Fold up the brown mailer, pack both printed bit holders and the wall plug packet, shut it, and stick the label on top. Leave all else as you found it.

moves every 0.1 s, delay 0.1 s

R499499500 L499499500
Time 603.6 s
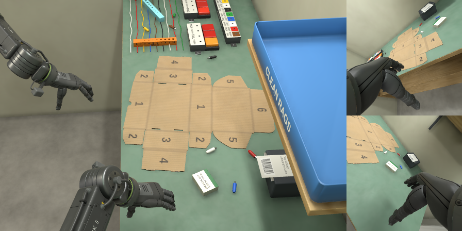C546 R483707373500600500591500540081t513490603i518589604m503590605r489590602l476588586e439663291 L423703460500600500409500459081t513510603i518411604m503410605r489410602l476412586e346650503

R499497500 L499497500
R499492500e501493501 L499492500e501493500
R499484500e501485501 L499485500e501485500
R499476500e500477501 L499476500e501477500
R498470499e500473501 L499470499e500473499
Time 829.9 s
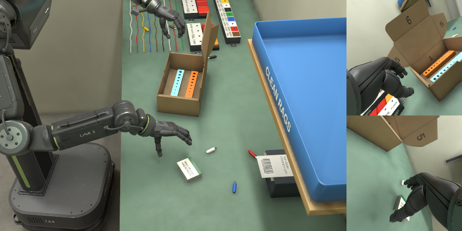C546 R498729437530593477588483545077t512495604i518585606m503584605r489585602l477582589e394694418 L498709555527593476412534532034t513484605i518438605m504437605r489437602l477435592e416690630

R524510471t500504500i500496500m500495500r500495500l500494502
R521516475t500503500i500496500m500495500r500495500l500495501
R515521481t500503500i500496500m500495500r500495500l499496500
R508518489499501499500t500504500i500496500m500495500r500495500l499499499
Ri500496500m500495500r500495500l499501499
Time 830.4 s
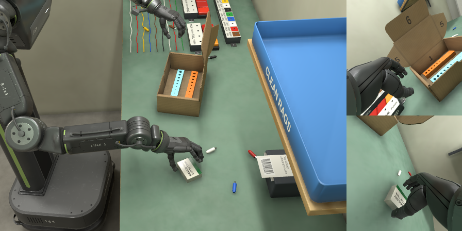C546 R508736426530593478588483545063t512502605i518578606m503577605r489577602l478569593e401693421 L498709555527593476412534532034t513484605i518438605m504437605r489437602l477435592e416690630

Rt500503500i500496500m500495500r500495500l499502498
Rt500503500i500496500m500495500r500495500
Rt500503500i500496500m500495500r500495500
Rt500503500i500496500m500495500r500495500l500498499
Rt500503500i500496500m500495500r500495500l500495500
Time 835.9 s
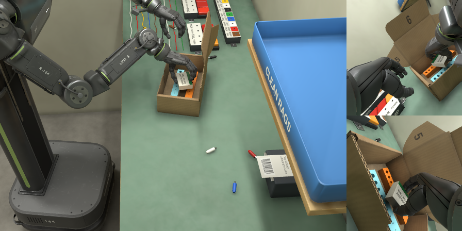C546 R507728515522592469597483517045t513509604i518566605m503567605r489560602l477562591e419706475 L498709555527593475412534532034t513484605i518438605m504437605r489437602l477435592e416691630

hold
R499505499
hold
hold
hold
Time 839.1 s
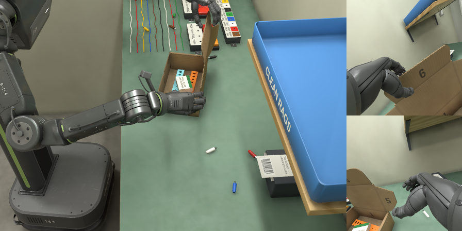C546 R511690456527548584596495472059t513504605i518575606m503575605r489576602l478575592e404691420 L525675523527590464412538529035t513484605i518437605m504437605r489436602l477435592e448677598

hold
R501497499503501501500
hold
R499499501
hold
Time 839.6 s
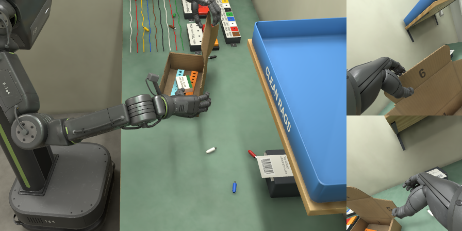C546 R512688454527541587595501470059t513504605i518575606m503575605r489576602l478575592e405690421 L525675523526590464412538529035t513484605i518437605m504437605r489436602l477435592e448677598

hold
hold
R498499502
hold
hold
R499499502
L499499501
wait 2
L499499501500500501500t500494500i500505500m500505500r500506500l500505500
hold
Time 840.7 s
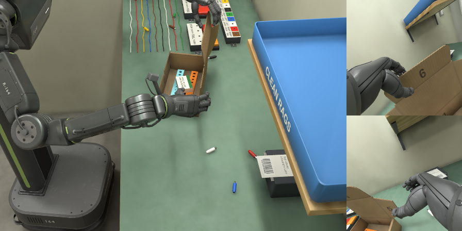C546 R512688454527541587595501470058t513504605i518575606m503575605r489576602l478575592e405691421 L525675523526590464412538529035t513484605i518437605m504437605r489436602l477435592e448677598

L499499501500500502500t500494500i500505500m500505500l500505500
L499499501501500502500t500495500i500505500m500505500r500506500l500505500
L499499501501500502500t500495500i500505500m500505500r500506500l500505500
L498499501501500502500t500496500i500505500m500505500r500506500l500505500
L498499501501500502500t500495500i500505500m500505500r500506500l500506500
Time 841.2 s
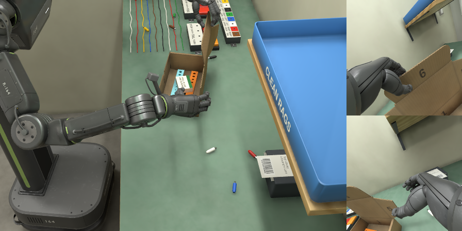C546 R512688454527541587595501470058t513504605i518575606m503575605r489576602l478575592e405691421 L525675523524591465411535530018t513476605i518445605m504445605r489446602l477443592e449676597

L499498501501500502500t500495500i500505500m500505500r500506500l500505500
L499499501501500502500t500495500i500505500m500505500r500506500l500506500
L499499501500500502500t500495500i500506500m500506500r500506500l500506500
L498502501499500499500t500495500i500506500m500506500r500506500l500506500
L497504502498500495500t500494500i500506500m500506500l500506500
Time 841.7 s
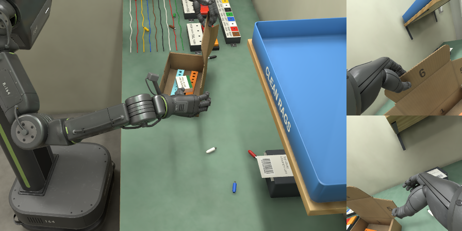C546 R512688454527541587595501470058t513504605i518575606m503575605r489576602l478575592e405691421 L525675523521592466410532530003t513469605i518452606m504453606r489455603l477452592e449675597

L496505502496500489500t500493498i500505499m500502499r500504499l500506500
L495505503495500485500t502479490i499512494m500504497
L495505502494500483500t504467479i498519489m501508494
L495504502493500482500t505465476i498522487m501510494r502506497
L495504502493500481500i498524487m501511494r502507497l501503499
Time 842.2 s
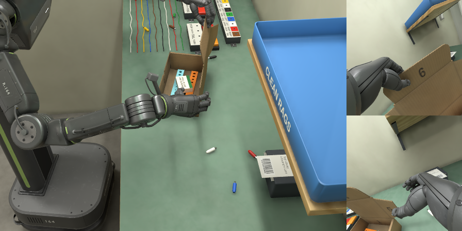C546 R512688454527541587595501470058t513504605i518575606m503575605r489576602l478575592e405691421 L524677523537584461417549528000t514463603i518453606m504455605r489458603l476458592e444683601

L495504502493501481500t503468479m499512494
L494505502493501481500i498525487r501506497l502503499
L495506502493500481500i498524487
L494508502492500481500
L494509502492500481500
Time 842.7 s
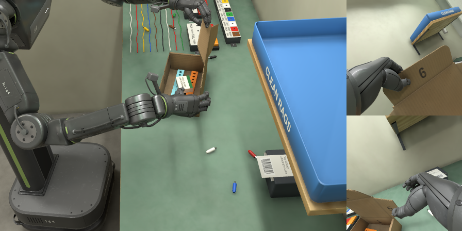C546 R512688454527541587595501470058t513504605i518575606m503575605r489576602l478575592e405691421 L523677524558567454434572523000t515464603i518454606m507456605r490460602l477459592e435694602

L494512502492500481500
L494514502493499481500
L494519502493499481500
L495523502493499483500
L497522501495500488500
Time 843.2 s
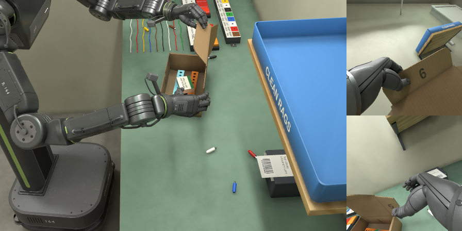C546 R512688454527541587595501470058t513504605i518575606m503575605r489576602l478575592e405691421 L520680524574543448458589515000t515463603i518454606m507456605r489459602l477459592e423708595

Lt502468479m497513493l502502499
hold
L501505501t503466479i498522488m498512493r502508496
hold
Lm501510494
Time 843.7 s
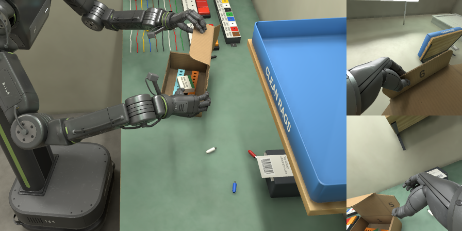C546 R512688454527541587595501470058t513504605i518575606m503575605r489576602l478575592e405691421 L520684524577536447466593513000t513465604i518455605m502456605r489457603l477458592e420711591

Lt504466478m503509496
hold
R502500502t500503500i500499500m500497500r500497500l499498500 L500504501t502473485i499517492m500508496r501506497l501502499
R511503508500498500500t500508500i500493500m500492500r500492500l499492500 L500509501500500503500t500490497i499506498m499503499r500502499l500501500
R520507515500497500500t500512500i500490500m500488500r500488500l499489500 L499514502500500504500t500501500i500499500m499500500r500499500l500499500
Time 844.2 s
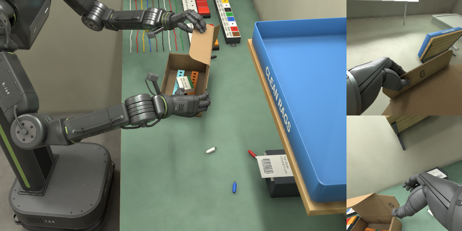C546 R512688454527541587595501470056t513505605i518574606m503574606r489574602l478573592e407691422 L520684524577536447466593513000t514465604i517455605m505455605r490456603l477458592e419711591

R522510523500497500500t500511500i500490500m500489500r500488500 L499518502501500506500t500501500i501499500m500499500r500499500l500499500
R517511526t500504500i500496500m500494500r500495500l500499499 L499519502501500506500t500501499i501498499m500499499r500499500l500498500
R508508520t500503500i500495500m500496500r500496500l500499500 L500520502501500506500t500501499i500498499m500499499r500500499
Rt500499500i500498500m500499500l500499500 L500520501501500506500t500504499i500495499m499497498r500495499l500495499
R500501503t500509499i500493499m500497499 L501521501501500507500t500510499i500489499m499492498r500492499l500484499
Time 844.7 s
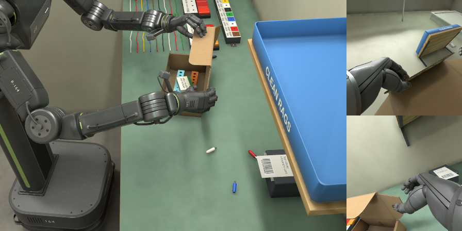C546 R519692463524541588596501473034t513516605i518563606m503561606r489562602l477564592e413692428 L519690525575541448461591514010t513471605i518451605m504447607r489447604l477452593e418711593

Rt500502500i500498500m500499500 L501519501501500507500t500513499i500486499m499490497r501492497l501484498
Rt500507499i500495499m500498499 L497507502502500507500t500512500i500491501r501495497l501489498
Rt500498500i500501500m500501500 L490492502502500507500t500505501i500497501m499497498l500495499
L484477503502500508500t500500501r501504498l499499500
L481469504502500509500m500503499r500505498l499500501
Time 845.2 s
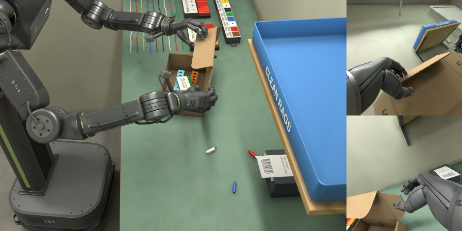C546 R520692463524541588596501473026t513520604i518559605m503560605r489561602l477563592e413692428 L518692525571549449453587517036t513484604i518438605m503434604r490434602l478437591e419710597

L480463506502500510500i500502500m500504501r500504499e518479527
Ri500501500 L481461510502501512500m501504502r499502501e521473531
L486470526498503517500
L492482543493505523500r500501502
L497492557489507527500m500501500
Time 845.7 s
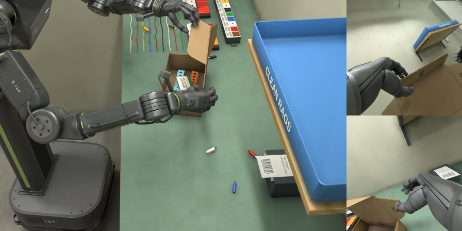C546 R519692463524541588596501473030t513518604i518561605m503561605r489561602l477563592e413692428 L510679530560561448438576518031t513483605i518440605m504439605r489438601l477437592e425699612

L502496560487507528500
L515502551485506528500
L530508538484505527500
L542512529483504527500
L547514525483503527500
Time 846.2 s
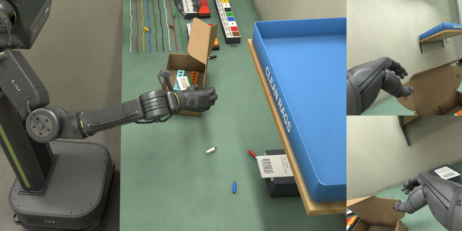C546 R519692463524541588596501473030t513518604i518561605m503561605r489561602l477563592e413692428 L515680551528566430413549512030t513483605i518440605m503439605r490439602l477437592e427680630

L547514525483502527500
L546514524483503526500
L544515523483503526500
L541517517483504525500
L527519501486503520500
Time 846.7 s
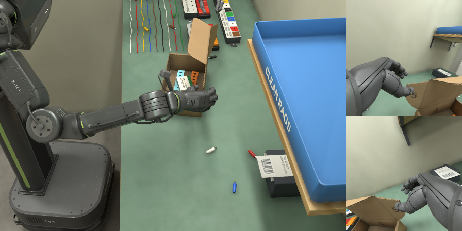C546 R519692463524541588596501473030t513518604i518561605m503561605r489561602l477563592e413692428 L534686562501551414401514508030t513483605i518440605m503439605r490439602l477437592e440677616

L512520485491502514500
L501515481496501508500
hold
hold
hold
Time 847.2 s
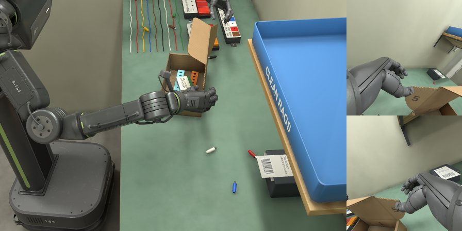C546 R519692463524541588596501473030t513518604i518561605m503561605r489561602l477563592e413692428 L539692558491541409400499510030t513483605i518440605m503439605r490439602l477437592e445676607

hold
hold
hold
L497499499
hold
hold
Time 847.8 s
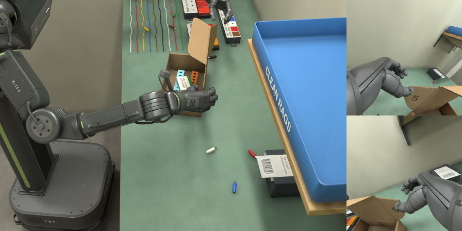C546 R519692463524541588596501473030t513518604i518561605m503561605r489561602l477563592e413692428 L539692558491541409400499509030t513483605i518440605m503439605r490439602l477437592e445676607

hold
R498504511500501499500t500497500i500503500m500503500r500503500l500503500 L491504489500500499500t500502500i500497500m500498500r500497500l500498500
R497509521499502499500 L484508480m500497500l500497500
R496508521l500502500 L484508481i500497500
R497504513
L496500497t500501500
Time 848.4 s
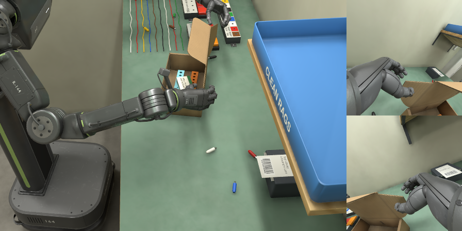C546 R519694468526541587596500471035t513516604i518563605m503563605r489564602l477566592e411694429 L536694553491541409400500509035t513484605i518437605m503436605r490436602l477434592e442680609

L498500499
hold
Rt500503500i500497500m500498500r500497500l500498500 Lt500496500i500503500m500503500r500503500l500502500
R499500503t500505500i500495500m500495500r500495500l500496500 L497500498t500494500i500506500m500505500r500506500l500504500
R500502506r500495500l500496500 L495502495m500505500
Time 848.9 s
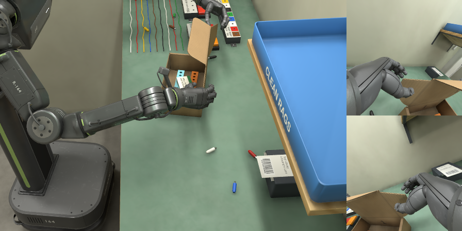C546 R519695469526541587596500471033t513516604i518562605m503563605r489562602l477565592e412694429 L535695552491541409400500509033t513483605i518438605m503438605r490438602l477435592e442680609

R501503509t500504500i500495500m500495500r500495500l500495500 L494503492t500495500i500506500m500505500r500506500l500504500
R501504510t500504500i500495500m500495500r500495500l500495500 L494503491t500495500i500506500m500505500r500506500l500504500
R501503510i500495500m500495500r500495500l500495500 L494503491t500495500i500506500m500505500r500506500l500504500
R500503509t500503500i500495500m500495500r500495500l500495500 L494503492t500496500i500506500m500506500r500506500l500505500
R500502506t500504500i500495500m500495500r500495500l500495500 L496502494t500495500i500506500m500506500r500506500l500505500
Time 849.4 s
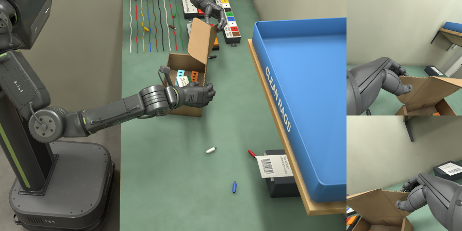C546 R520696473526541587596500471020t513522604i518555605m503555605r489554602l477557592e412695431 L534696549491541409400500509016t513475605i518447606m503445606r490447603l477441592e441682609

Ri500495500m500495500r500495500l500495500 Lt500495500i500506500m500506500r500506500l500505500
R499500501t500504500i500495500m500495500r500495500l500495500 Lt500495500i500506500m500506500r500506499l500505500
Rt500504500i500495500m500495500r500495500l500495500 L498499500t500495500i500506500m500506500r500506499l500505500
Rt500504500i500495500m500495500r500495500l500495500 Lt500499500i500505500m500506500r500501499l500505500
Rt500504500i500494500m500495500r500494500l500495500 Lt500495498i500503498m500501499r500501499l500508500
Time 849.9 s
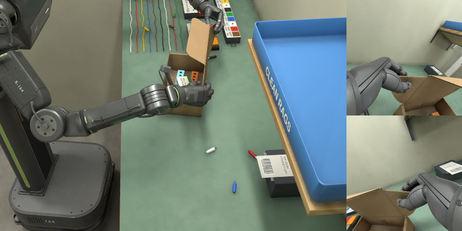C546 R520697474526541587596500471007t513528604i518547606m503547605r489548603l477550592e413695432 L533697548491541409400500509003t513471605i518455606m503455606r489454603l477449592e441683609

Rt500504500i500495500m500495500r500500499l500495500 Lt501487495i499506497m500501498r500502499l500509500
Rt500504500 Lt502479491i499508496m500503497l500502499
Rt500504499i499496499m500499499r500498499l500495500 Lt502478491i499509496l501503499
Rt501511496i499493497m500497498r500499500l500495500 Li499510495r500502499l502503499
Rt502519492i499489495m501495497 Lt502481492i499511495l501502499
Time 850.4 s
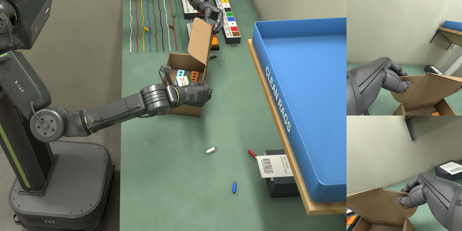C546 R520697474526541587596500471000t513531605i518543606m503544605r489545602l477544592e413695432 L533697548491541409400500510000t513468604i517457605m503456604r489455602l476453592e441683609

Rt502520491i499489495r501498499l501498499 Lm501504498l502502499
Rt502520491i498488495m501494497l501498499 Ll501502499
Ll501501500
Rt501519492i499487495l501498499
hold
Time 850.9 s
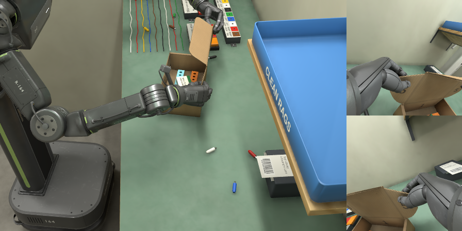C546 R520697474526541587596500471000t513532604i514542605m504543605r490543601l476542592e413695432 L533697548491541409400500510000t513467604i517457605m504456604r489455601l477454592e441683609

hold
R495500502500506501500 L492500502501492500500
R491500503499512501500 L485500504502484500500
R488500505498517501500 L479500505502478500500e477494543
R487500506498518501500 L476501505502476500500e479492538
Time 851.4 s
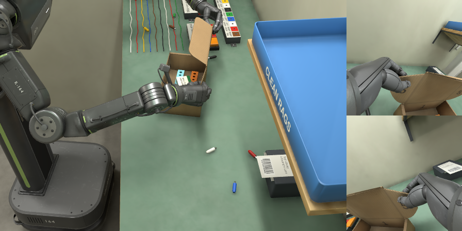C546 R519697474533542585593501464000t513532604i514542605m504542605r490543601l477542592e409698431 L531697548501543410400499498000t513467604i517457605m504456604r489455601l477454592e436683617

R489500506498519502500m500496498 L477501502501477501500
R489501506498519502500 L478501500501477501500
R489501506498519502500 L480500499502477501500
R489500507498519502500 L482499499502475500500t501483493l500501499
R489500508498519502500e495519532 L482499498503475501500
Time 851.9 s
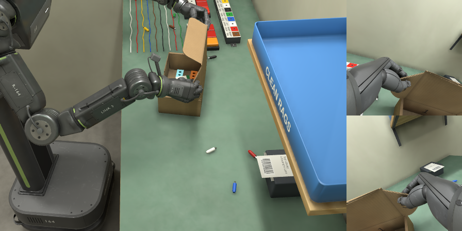C546 R514697476553546572580500441000t512531604i515540605m504542605r490544601l476544593e404707440 L523697549530546416406499465000t513467604i517457605m504456604r489455602l477455592e427690621

R487499510498519502500e497517533 L482499496503475501500
R484499514497518503500e497515533 L477499493504476502500
R482499516497515504500t502522491i502490496 L475498491504478503500
R486498513497510503500 L479498492503485502500
hold
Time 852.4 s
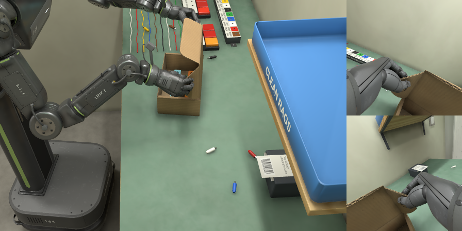C546 R509697480567550554563500422000t513532604i517542605m504543605r490543601l477541592e402713452 L515697548555551434424500435000t513467604i517457605m504456604r489455602l477455591e422702611

R497499505t500519492i499490496
R499500503500500501500 L498500497500499501500
L499500498
hold
hold
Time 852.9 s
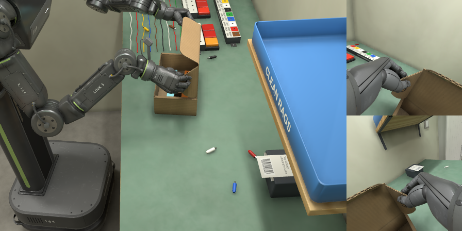C546 R508697481568552552560500420000t514533604i518543606m504543605r490543601l478540591e402713454 L514697547558552437427499432000t513467604i517456605m504456604r489456601l477455591e422702609

R497500505500500500500t499514494i499491497m500496498 L495500496501499500500t501488495i500510496m500503498
R494500507499501499500t500505498i500497499m500499499 L491501494501498499500t500496499i500503499m500501500
R491500509499502499500t500499500i500501500m500501500r500501500l500501500 L488501492502497499500t500501500i500499500m500499500r500499500l500499500
R491500510498502500500t500499500i500501500m500502500r500502500l500502500 L487501491502496500500t500501500r500498500l500498500
R493500512498503501500t500499500i500502501m500502500r500503500l500503500e502501507 L489501489502496501500t500502500i499499500m500498500r500497500l500497500
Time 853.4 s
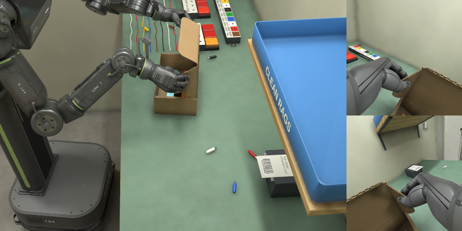C546 R506697482570552549558499419001t514530605i518544606m504544605r490543601l478541591e401714456 L511697545561552440429501429002t513468604i517453606m504454605r489455601l477455591e421704607

R496500513498503502500t500499499i500503500m500503500r500503500l500503500e507498505 L492501488502495502500t500502500i499500499m500498500r500497500l500497500
R499500514498503503500t500497499i500505500m500504500r500504500l500504500e510497504 L495500486502495502500t500502500
R499500514498503502500i500504499r500502500e510497503 L496501486502496502500t500501500
R494504511499502499500t499497500e499501501 L491505489502497500500
R488509508499501496500i500502498 L486509494501499497500i501505498
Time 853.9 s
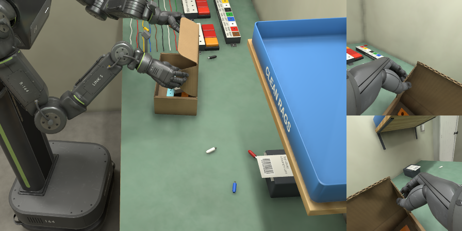C546 R504697487571555544554498416011t515526604i518551607m504548605r490547601l478545591e403714457 L509697541564555446434502425009t514471604i516448606m504452605r489453601l477452591e422706601

R483512505499499494500i500499498 L481513497500500494500t499498499i501506498m500501499e483508507
R481513504499499493500t498501500m499501500r499503501l499506501e470511504 L480515498499501493500i501508498e480508511
R481515503499499493500t499503500i500495499m499500500r499499501l499503501 L480516499499501493500t499497499
R482516503500500492500t500508498i500493498m500498499r499496501l499499500 L482517499499501493500t499497499i499510497
R483518502500500492500 L483519500500501493500
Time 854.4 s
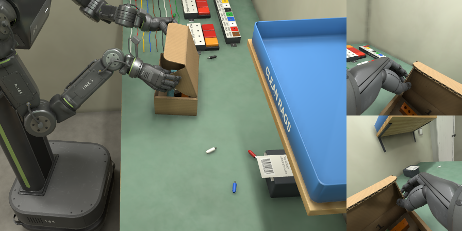C546 R497703488576548543553492416011t513528604i518553606m503548605r489547602l477549592e391718458 L501703541569548446435508424008t513471604i518448606m504453604r489453601l477452591e414709605

R484519501499499493500 L485520500500501493500t499497499i499511496
R486520500499499493500t499502500i499492498 L486521502500501493500i500511496
R488520499499499493500t499502500i499492498 L488520502499501493500t499496499i500511496
R491515500t500504499i499492498 L491515501i500511496
Rt501507498i500492498m500498500l500499500 Lt501497500i500505499m499499501r500502501l499501501
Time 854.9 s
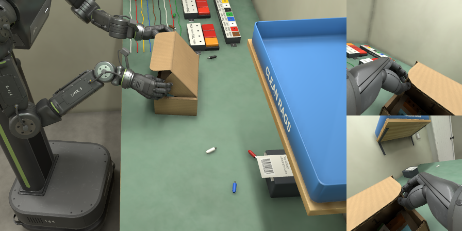C546 R492710487581540543552486416006t513530603i517551605m504547604r489544602l477546591e379720458 L496710542573540445436514425007t512471604i517451605m504453604r489453601l477452591e405712607

Rt501508498i500491498 Lt502493498m499500500r500503501l499502501
R499501501500499500500t501508497i500490497m500497499r500499500 L499502498t503490497i500506498m500501500
R500500501t500506498i500492497 Lt501493498i500505498m500501500l500502500
Rt500503499i500493498m500499499 Lt500498499i500505498m500499500
Rt499500500i500495498m500499500 Lt500501500i500504498
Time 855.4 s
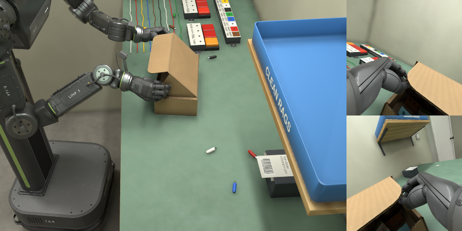C546 R491711487581540543552485416004t513532603i518551606m504546604r489543602l477545591e378720458 L495711542574539445436514425004t513468603i517449606m503453604r489455602l477454592e404712607

Rt499499500 Li500503499m500499500
Rt499500500 L499500500t500499500i500501500m500501500
L498499500t500499500i500499500m500501500r500499500l500499500
Rt500502500 L498498501t500500499i500499500m500499500r500498500l500498500
L497498501t500502500i500498500m500498500r500497500l500497500
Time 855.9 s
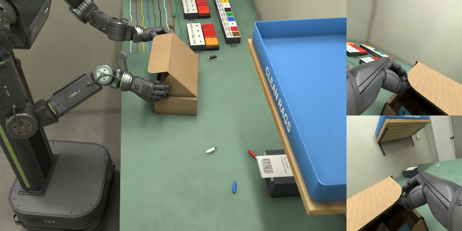C546 R491711487581540544552485416006t513530604i518550605m504546605r489543602l477545591e378720458 L495710542573540445436514425006t513469603i517447606m503452604r489455602l477453592e404712608

L490496505t500503500i500498500m500497500r500497500l500497500e497498508
Rt499502499 L481494510t500507501i500495500m500493500r500493500l500494500e491496514
L473492523t500513501i500489499m500487500r500487500l500488500e483491528
Rt499503499i499495499r500499500l500499500 L473489533501502500500t500518501i500486500m500483501r500483500l499483500e480484539
Rt500502500 L486478529506511503500t500520501i500484500m500481501r500482501l499478500e500470547
